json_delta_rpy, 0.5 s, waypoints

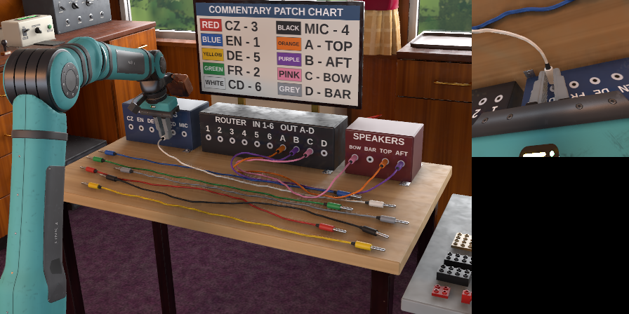R 748 416 58, 22 7 -97, -29 96 0, 13. Camera -292 -977 648, 64 68 -36, 71 -70 -5

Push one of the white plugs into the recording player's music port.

{"arm": {"position": {"x": 21.2, "y": 6.9, "z": 0.8}, "rotation": {"roll": 0.0, "pitch": -0.2, "yaw": 0.0}, "grip": 0.00}}
